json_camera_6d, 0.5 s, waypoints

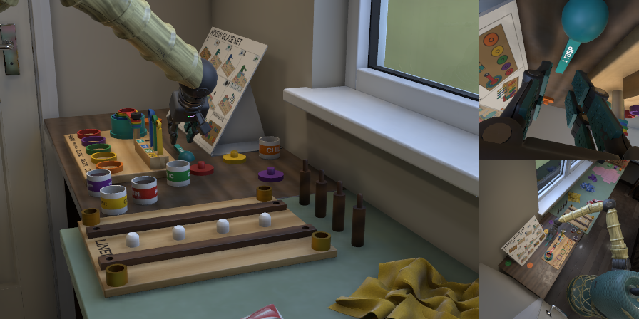R -145 -69 1683, -23 47 85, -95 9 -31, 29. Base. Camera 497, 0 -95 -30
{"arm": {"position": [-0.145, -0.069, 1.683], "rotation": [0.227, 0.875, -0.427, -0.946, 0.093, -0.312], "gripper": 0.029}, "base": [0.000, 0.000, 0.000]}

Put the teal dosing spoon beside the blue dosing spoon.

{"arm": {"position": [-0.145, -0.045, 1.688], "rotation": [0.226, 0.876, -0.427, -0.946, 0.092, -0.312], "gripper": 0.029}, "base": [0.000, 0.000, 0.000]}
